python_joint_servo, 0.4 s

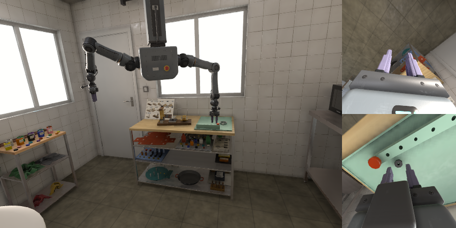R joints 33 79 -124 85 1 -4 -36, 70 -574 68, 0 0 -100, 74 67 1, 38. L joints 31 126 -71 118 -47 13 2, 169 619 416, 0 0 -100, 100 0 0, 40. Torso joints 764. Base. Camera -1606 239 655, 95 -19 -25, -21 -97 -7
right.servo_j([0.570, 1.371, -2.171, 1.485, 0.024, -0.077, -0.629])
right.gripper.move(0.038)
left.servo_j([0.547, 2.200, -1.240, 2.051, -0.826, 0.222, 0.041])
left.gripper.move(0.040)
torso.move(0.764)
base.move(0.000, 0.000, 0.000)

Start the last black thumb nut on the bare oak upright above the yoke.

right.servo_j([0.564, 1.362, -2.172, 1.473, 0.029, -0.078, -0.622])
